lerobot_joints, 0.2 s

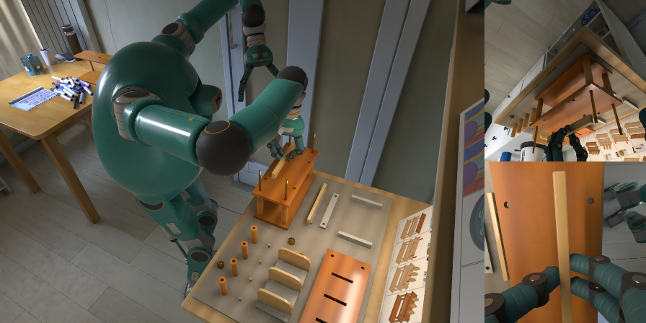R joints 96 69 -76 117 -76 85 94, 387 -182 170, -3 3 -100, -90 43 4, 3, tips 0 -11 144, 12 9 146, -12 9 146. L joints 112 71 -80 133 -72 53 97, 328 34 249, 12 -48 -87, 98 20 3, 126, tips 0 75 145, 12 -74 147, -12 -74 147. Torso joints 484. Base. Camera 323 -867 753, -6 75 -66, 100 4 -5
{"right_j1.pos": 96.5, "right_j2.pos": 69.5, "right_j3.pos": -76.0, "right_j4.pos": 117.3, "right_j5.pos": -75.9, "right_j6.pos": 85.4, "right_j7.pos": 93.7, "right_grip.pos": 2, "right_thumb_x.pos": 0.0, "right_thumb_y.pos": -10.7, "right_thumb_z.pos": 144.1, "right_index_x.pos": 11.5, "right_index_y.pos": 9.0, "right_index_z.pos": 146.0, "right_middle_x.pos": -11.5, "right_middle_y.pos": 9.0, "right_middle_z.pos": 145.9, "left_j1.pos": 112.3, "left_j2.pos": 70.6, "left_j3.pos": -80.0, "left_j4.pos": 132.8, "left_j5.pos": -71.9, "left_j6.pos": 53.1, "left_j7.pos": 97.3, "left_grip.pos": 100, "left_thumb_x.pos": 0.0, "left_thumb_y.pos": 75.1, "left_thumb_z.pos": 145.4, "left_index_x.pos": 11.5, "left_index_y.pos": -74.0, "left_index_z.pos": 146.6, "left_middle_x.pos": -11.5, "left_middle_y.pos": -74.0, "left_middle_z.pos": 146.6, "t1.pos": 483.6, "forward.pos": 0.0, "left.pos": 0.0, "turn_left.pos": 0.0}

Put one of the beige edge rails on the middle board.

{"right_j1.pos": 95.4, "right_j2.pos": 69.4, "right_j3.pos": -76.0, "right_j4.pos": 122.5, "right_j5.pos": -76.4, "right_j6.pos": 83.4, "right_j7.pos": 98.6, "right_grip.pos": 0, "right_thumb_x.pos": 0.0, "right_thumb_y.pos": 15.9, "right_thumb_z.pos": 128.0, "right_index_x.pos": 11.5, "right_index_y.pos": -12.5, "right_index_z.pos": 134.5, "right_middle_x.pos": -11.5, "right_middle_y.pos": -12.6, "right_middle_z.pos": 134.4, "left_j1.pos": 112.3, "left_j2.pos": 70.5, "left_j3.pos": -80.0, "left_j4.pos": 132.7, "left_j5.pos": -71.9, "left_j6.pos": 53.2, "left_j7.pos": 97.4, "left_grip.pos": 100, "left_thumb_x.pos": 0.0, "left_thumb_y.pos": 75.1, "left_thumb_z.pos": 145.4, "left_index_x.pos": 11.5, "left_index_y.pos": -74.0, "left_index_z.pos": 146.6, "left_middle_x.pos": -11.5, "left_middle_y.pos": -74.0, "left_middle_z.pos": 146.6, "t1.pos": 483.6, "forward.pos": -0.1, "left.pos": 0.1, "turn_left.pos": 0.0}
